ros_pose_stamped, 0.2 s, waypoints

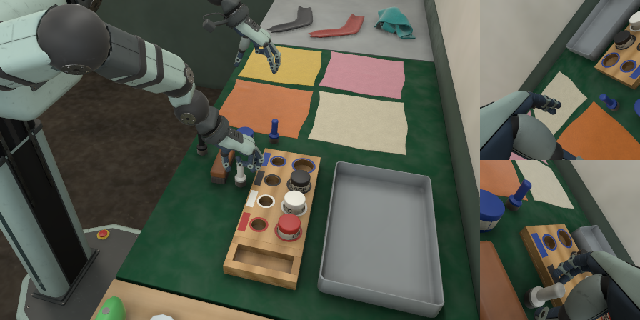R 523 42 56, 0 0 -100, 94 34 0, 43, tips 12 11 105, 20 67 105, 5 67 105, -8 34 55. L 493 287 181, 0 0 -100, -100 0 0, 81, tips 13 11 103, 20 -89 104, 5 -89 105, -9 -34 56. Base. Camera 717 -619 681, -21 72 -66, 96 28 -1
right_pose: {position: {x: 0.5227, y: 0.0419, z: 0.0563}, orientation: {x: 0.573, y: 0.820, z: -0.001, w: 0.001}}
right_gripper: {position: 0.0434}
right_thumb: {thumb_x: 0.0124, thumb_y: 0.0112, thumb_z: 0.1047}
right_index: {index_x: 0.0204, index_y: 0.0674, index_z: 0.1052}
right_middle: {middle_x: 0.0053, middle_y: 0.0671, middle_z: 0.1050}
right_ring: {ring_x: -0.0084, ring_y: 0.0335, ring_z: 0.0553}
left_pose: {position: {x: 0.4932, y: 0.2865, z: 0.1806}, orientation: {x: 0.707, y: -0.707, z: 0.000, w: 0.001}}
left_gripper: {position: 0.0806}
left_thumb: {thumb_x: 0.0126, thumb_y: 0.0106, thumb_z: 0.1032}
left_index: {index_x: 0.0197, index_y: -0.0889, index_z: 0.1043}
left_middle: {middle_x: 0.0054, middle_y: -0.0894, middle_z: 0.1053}
left_ring: {ring_x: -0.0086, ring_y: -0.0339, ring_z: 0.0555}
base: {forward: 0.0000, left: 0.0000, turn_left: 0.000}

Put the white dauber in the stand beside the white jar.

right_pose: {position: {x: 0.5227, y: 0.0418, z: 0.0564}, orientation: {x: 0.573, y: 0.820, z: -0.001, w: 0.001}}
right_gripper: {position: 0.0342}
right_thumb: {thumb_x: 0.0124, thumb_y: 0.0158, thumb_z: 0.1046}
right_index: {index_x: 0.0204, index_y: 0.0629, index_z: 0.1052}
right_middle: {middle_x: 0.0053, middle_y: 0.0625, middle_z: 0.1050}
right_ring: {ring_x: -0.0084, ring_y: 0.0335, ring_z: 0.0554}
left_pose: {position: {x: 0.4931, y: 0.2866, z: 0.1806}, orientation: {x: 0.707, y: -0.707, z: 0.000, w: 0.000}}
left_thumb: {thumb_x: 0.0126, thumb_y: 0.0103, thumb_z: 0.1033}
left_index: {index_x: 0.0198, index_y: -0.0890, index_z: 0.1043}
left_middle: {middle_x: 0.0055, middle_y: -0.0895, middle_z: 0.1053}
left_ring: {ring_x: -0.0086, ring_y: -0.0339, ring_z: 0.0554}
base: {forward: -0.0002, left: -0.0001, turn_left: 0.000}
